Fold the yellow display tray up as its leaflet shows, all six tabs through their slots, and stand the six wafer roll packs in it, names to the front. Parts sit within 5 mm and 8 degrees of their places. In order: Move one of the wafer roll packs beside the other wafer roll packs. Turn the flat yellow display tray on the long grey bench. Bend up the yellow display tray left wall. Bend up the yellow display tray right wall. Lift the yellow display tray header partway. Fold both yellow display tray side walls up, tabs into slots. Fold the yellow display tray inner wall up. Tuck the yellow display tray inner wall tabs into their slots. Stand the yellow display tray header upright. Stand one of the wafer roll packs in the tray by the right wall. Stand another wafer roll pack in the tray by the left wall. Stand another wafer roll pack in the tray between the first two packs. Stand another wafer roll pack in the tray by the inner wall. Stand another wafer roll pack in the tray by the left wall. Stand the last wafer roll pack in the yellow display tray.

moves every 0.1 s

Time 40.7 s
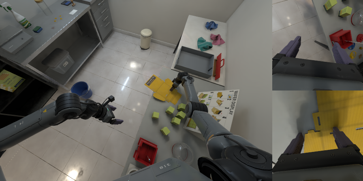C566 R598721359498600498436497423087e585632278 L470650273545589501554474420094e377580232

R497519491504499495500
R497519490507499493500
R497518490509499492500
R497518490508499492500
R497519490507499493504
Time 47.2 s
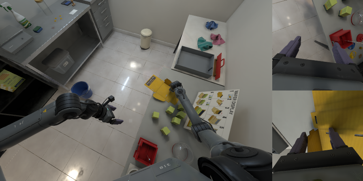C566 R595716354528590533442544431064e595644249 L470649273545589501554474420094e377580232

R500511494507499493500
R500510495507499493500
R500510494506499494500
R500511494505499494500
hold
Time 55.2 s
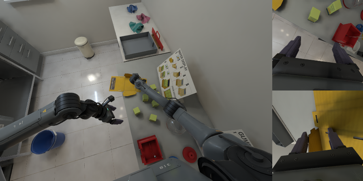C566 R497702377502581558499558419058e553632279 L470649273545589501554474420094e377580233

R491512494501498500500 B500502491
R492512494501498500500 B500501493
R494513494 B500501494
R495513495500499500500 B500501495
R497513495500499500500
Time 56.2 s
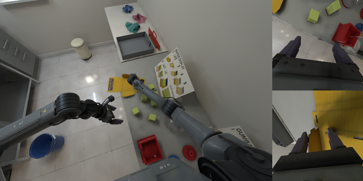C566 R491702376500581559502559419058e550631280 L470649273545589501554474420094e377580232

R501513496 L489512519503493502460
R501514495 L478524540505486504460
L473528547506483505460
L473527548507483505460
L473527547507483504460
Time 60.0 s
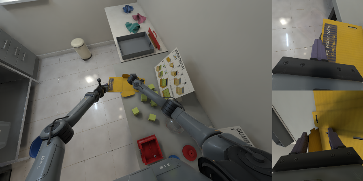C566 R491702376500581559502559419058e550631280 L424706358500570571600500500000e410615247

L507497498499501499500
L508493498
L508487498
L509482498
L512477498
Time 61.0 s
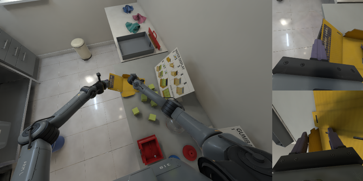C566 R491702376501581559502559419058e550631280 L432684358500571570600500501000e399605246

L530477498
L532481499
L531486499500500499500
L529490498
L518495497
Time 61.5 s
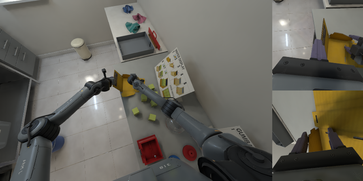C566 R491702376500581559502559419058e550631280 L446673358500571570600500501000e401603249

hold
L502501498
hold
L500500497
L495495491
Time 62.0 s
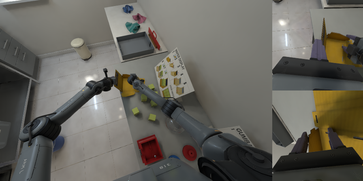C566 R491702376500581559502559419058e550631280 L448672358500571570600500501000e402603249

R501513495500500500500 L490490483500500501500
L489492470e476493483
L494499459498500500540
L502521455490500500540
L510543456481500500540
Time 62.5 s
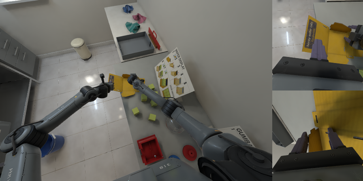C566 R491702376500581558502558419058e550631280 L445672342499575566600500501002e392601241

L515552457476500500540
L514553456474500500540
L513551456474499500540
L512547459476499500540
L508529474485500500533
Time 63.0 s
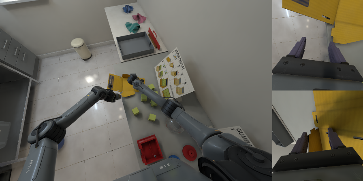C566 R491702376500581558502558419058e550631280 L453699320500596527600500501074e405610247

L502510489
hold
hold
R501513495502500500500 L501505502
R501513495503500500500 L501508506501499500500
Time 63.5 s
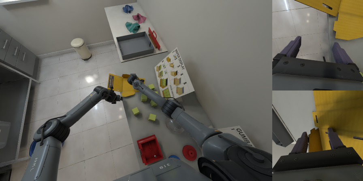C566 R491702376500581559502559419058e550631280 L454702318500597523600500501092e408611248

R501513495503500500500 L501503510505499500500
R501513494504500500500 L500495513511499498500
R501513494504500500497 L500491516516498490500
R501514494503499500500 L501492519520497482500
R501514494502499500500 L501494522522497483500
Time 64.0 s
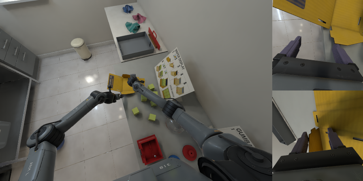C566 R491702376500577564502564423058e552632279 L455701326512589544599486502092e400613240

R501514495501500500496 L501497521523496488500
R501513497500500500504 L500498520521495493500
R501513497 L499499517517495496500
L499499513511497498500
L500500508504499501500
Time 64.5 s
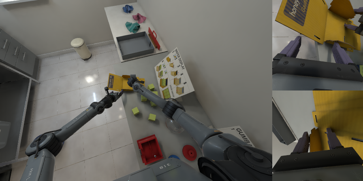C566 R491702375500577564502564423052e552632279 L455700336518569570596473502092e398619233

L504498505501499506500
L508496502500499510482
L511496499500500513500
L511495499500500514464
L511496499499500512500
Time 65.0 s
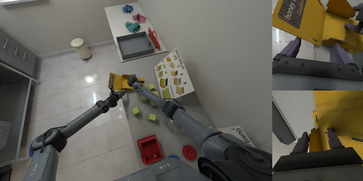C566 R491702376500577564502564423055e552632279 L459697338505570571600491502093e403618238

L508497499499500509460
L506499499500500505460
L505500499
hold
hold
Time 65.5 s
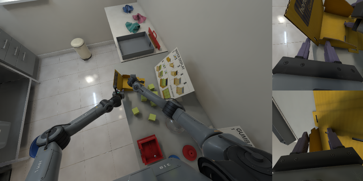C566 R491702376500577564502564423055e552632279 L462696338498570571600500502042e406618241

hold
R501514496499499500500 L501501500
R501515496498499500500 L501501501
R501515496497499499500
R501516496496500499500
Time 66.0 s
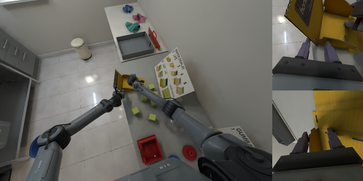C566 R491702376500578562502562422055e551632279 L462697338499571571600500502042e406618241

R502516496496500500500
R502516496496499500500
R501516496496499500500
R501516496496500500500
R501516496497500500500
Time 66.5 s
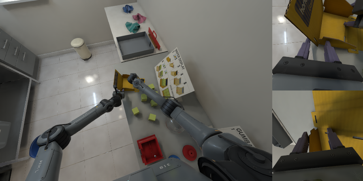C566 R491703376500583555502555417055e548630281 L462696339499571571600500502042e406618241

R502516495497500500500
R502516495
hold
hold
R501516495499500499500 L500501500
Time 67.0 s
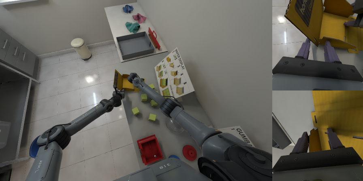C566 R491703376500585553502553415055e548629281 L462697339499571571600500502042e406618241

L500501501
R502516495498500500500
L501500500
hold
R501515495
hold
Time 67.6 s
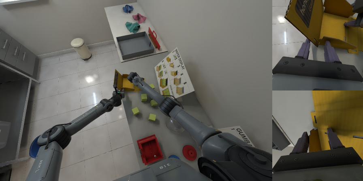C566 R491703377501586551502551414055e546628282 L462697339499571571600500502042e406618241

hold
L501500500
L501500502
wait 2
L500501499
hold
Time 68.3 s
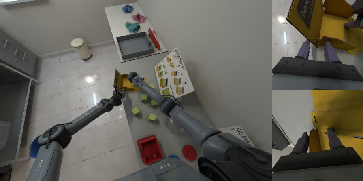C566 R491703377501586551502551414055e546628282 L462696340499570571600500502042e407618241

hold
L500501497
L500501495
hold
hold
hold
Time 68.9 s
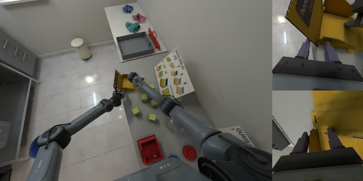C566 R491703377501586551502550414055e546628282 L462697339499570571600500502042e406618241

L503501497500500500488
L506501497500500500474
L509501497
L508501498
L506501498
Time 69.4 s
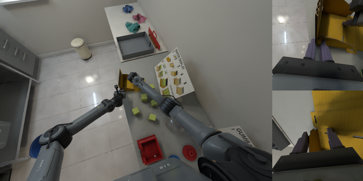C566 R491703377501586550502550414055e546628282 L464696339498570571600500503017e407619242

hold
hold
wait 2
L501494495499502500513
L497487493
L494479497
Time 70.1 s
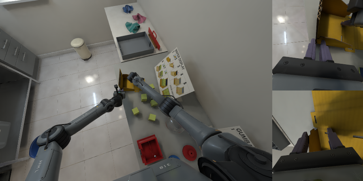C566 R491703377500586550502550414055e546628282 L464694338499571571600500501016e405618241

L494475504500501500500
L496481515
L497492521500500500484
L501498514
L503500503
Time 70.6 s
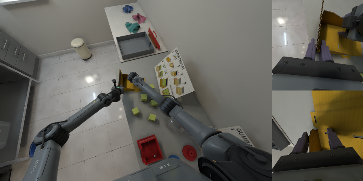C566 R491703377501586550502550414055e546628282 L462685345500571571600500501017e405615244

L502501498
L504501498
L504502498
L504502498
L502501498
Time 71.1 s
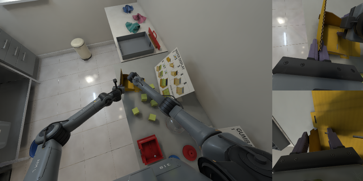C566 R491703377501586550502550414055e546628282 L464685345500571571600500501007e406615244

L500501498
hold
hold
R499503499506500501517
R497493501511500502500
R496489502509500503500 L500501498
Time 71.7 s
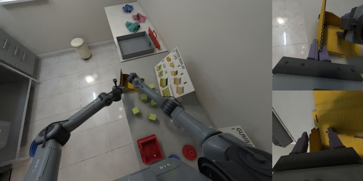C566 R491701377499582558502558418058e549629281 L464685345500571571600499501007e406615244

R498486501
R501477496
R506466490501500500500
R516462484
R524464480501499500464
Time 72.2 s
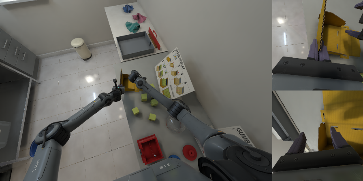C566 R495685372498580560501560420072e560634278 L464685345500571571600499501007e406615244

R523476481503490500500
R518487483506480499500
R516492484508476499500 L496501500500500496500
R515493484510475499500 L491502500500500490500
R514493484511476499500 L486502500500500484500
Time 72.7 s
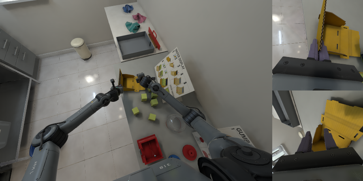C566 R505677362475571566531570435036e583639268 L461685345507570571599489501007e404615242

R514492484512477499500e543495483 L484504499500500480500
R514492483513477499500e543491485 L482506500500500478500
R514492483514477498500e544486487 L482507500500500477500
R515492483515478498500 L483509500500500477500
R515491483516480499500 L485509499500500480500
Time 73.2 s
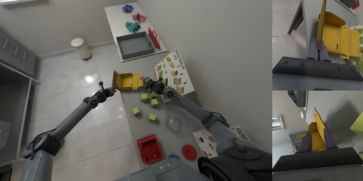C566 R513673353449555566553581474036e607633260 L452689345536560571586448500007e397617232

R515491482517480499500 L491506499500500488500
R514492483517482499500
R509495490511489500500
hold
hold
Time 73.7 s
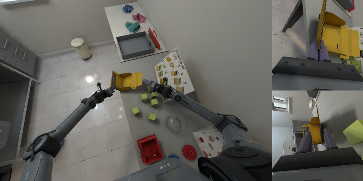C566 R517670347436543564556583502036e620626256 L451690344540558571582443500007e397619231

hold
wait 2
R489512506499501499488
R477523512499502498484
R471523513 L499500500500500500500
R476519511
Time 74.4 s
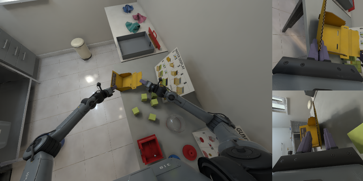C566 R511676351437544564558582500036e610632258 L451690344540558571582443500007e397619231

R484512508
R491507505500500500471
hold
L500501500
hold
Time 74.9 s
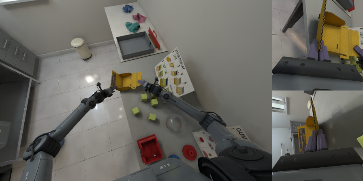C566 R504681354437544564558582500007e605635260 L450690345540558571582443500007e397619231

R500502499499500498500 L501500500500500501500
R502506500499500490500 L504499500500500505500
R505509500500500482500 L506497500500500509500
R505511500500500478500 L508497500500500511500
R505513500499500477500 L508497500500500511500
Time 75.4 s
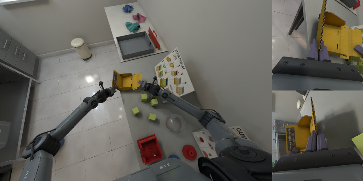C566 R506684354451559565577564500007e604634264 L453688345531563571589455501007e397617232

R505514500499500477500 L508497500500500511500
R504515500499500476500 L509497500500500511500
R504515499499500476500 L509498500500500511500
R503515499499500477500 L508498500500500511500
R502516500499500476500 L508499499500500511500
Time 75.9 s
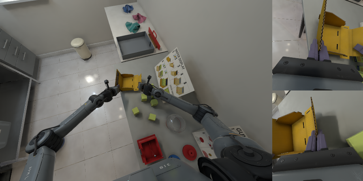C566 R508692354480574565597526500007e596633271 L458686345517568571597475501007e399616237

R501516500499500476500 L509499499500500511500
R501516500499500477500 L509499499500500511500
R500516499499500478500 L509500499500500511500
R500516500499500477500 L509500500500500511500
R498513500499500479500 L508500500500500510500
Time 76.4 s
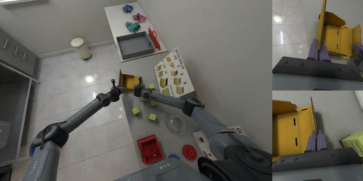C566 R508700354513575565599483500007e581630281 L463685345502570571600497501007e404615242

R495498500 L505501500500500506500
R492483500500500499500
R486478500500500505500
R482480500500501507500
R479484499500501507500
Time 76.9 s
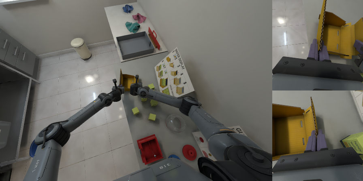C566 R503693354513575564598482500007e576630283 L463685345499570571600500501007e406615244

R478489499500500506500 L502501499
R479493500500500507500 L503501499
R481497500500501508500 L505501499
R485500500500501509500e496506495 L507501499
R490502500500501508500e500506494 L509501499
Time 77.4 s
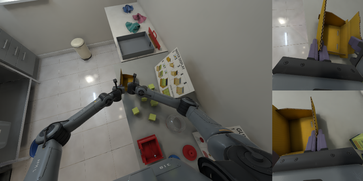C566 R494689354504577564600494501007e573631282 L463685345498570571600501502007e406615244

R491502499500501508500e500504495 L511501499
R492502499501501507500e500503496 L512502499
R495503499501501505500e500502497
Re500501499 L511503498
hold
hold
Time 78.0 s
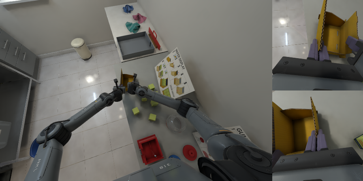C566 R493689354500577564600499501007e574632281 L464685345498570571600501502007e407615245

R501503498500501501500 L504503498
R505503498500501499515 L499503498
L498503498
R503503499
hold
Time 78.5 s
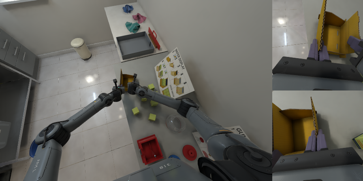C566 R493688354501577564600498500007e574632281 L464685345499570571600500501007e406615244

hold
R501502500500500500500
R500498500500500500516
R498483500500500501500
R497469499500500502500
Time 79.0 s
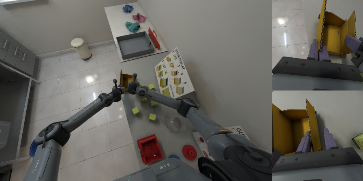C566 R493686354501577564600499500038e574632281 L463685345499570571600500501007e406615244

R503469500
R512478500 L500501499
R519491500
R522502499
R515504500
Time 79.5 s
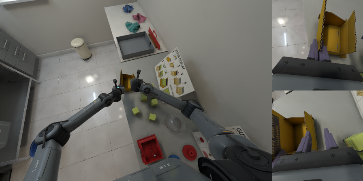C566 R499676354500577564600500500038e581633278 L463685345499570571600500501007e406615244

hold
R500500500
hold
hold
hold
R499510500
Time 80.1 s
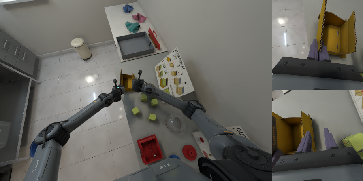C566 R502677354500577564600500500038e582633278 L463685345499570571600500501007e406615244

R497518500500499500500
R490516499
R483510499
R480510499
R482512500
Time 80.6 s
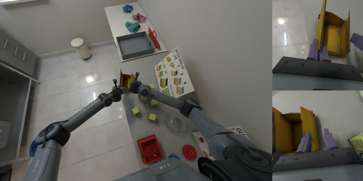C566 R496684354500577564600500501038e577632280 L463685345499570571600500501007e406615244

R486516499
R489519499
R493520499
R496519498
R500517498
